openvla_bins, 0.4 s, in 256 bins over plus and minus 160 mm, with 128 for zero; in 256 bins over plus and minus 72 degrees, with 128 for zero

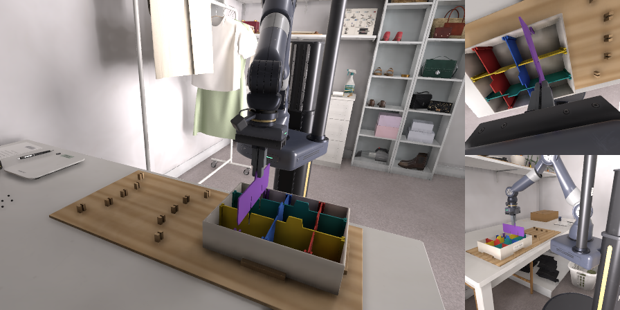R 63 41 663, -4 93 36, -91 -18 38, 2. Base. Camera 452, 4 -93 -36

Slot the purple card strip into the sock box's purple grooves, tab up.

128 134 131 128 128 128 0 128 128 128
